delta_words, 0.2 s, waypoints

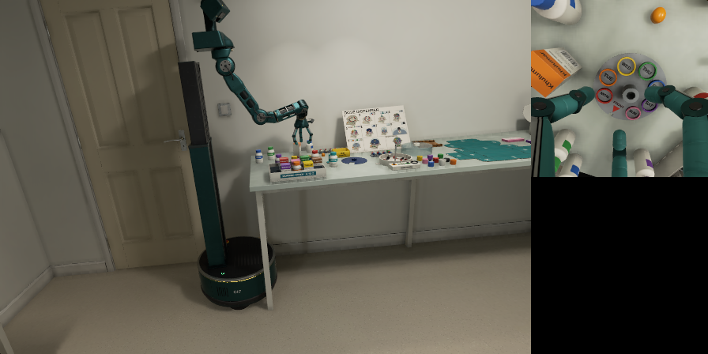R 202 433 1973, 0 100 0, 3 0 -100, 70, tips 0 -43 153, 38 22 153, -38 22 152. Base. Camera 1396, -3 31 95, 100 9 0

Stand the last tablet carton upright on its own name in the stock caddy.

R left 6 down 4 away 92 ccw 8t500500500i500500500m500499501 B500500500
